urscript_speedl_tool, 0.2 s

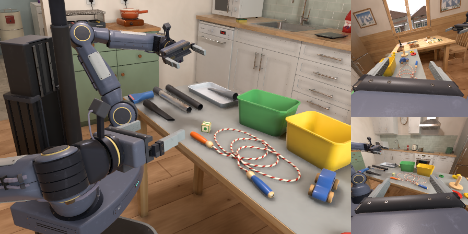R -34 296 566, 60 7 80, 80 -14 -59, 110. L 60 276 1104, 54 7 -84, -81 29 -50, 110. Base. Camera 573, 1 42 91, 100 -2 0

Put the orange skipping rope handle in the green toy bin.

speedl(in_tool([-0.001, 0.002, -0.001, 0.00, 0.00, 0.00]), a=5) # right
rq_move(0) # right
speedl(in_tool([0.000, 0.000, 0.004, 0.00, 0.00, 0.00]), a=5) # left
rq_move(0) # left
set_base([0.159, -0.070, 0.00])
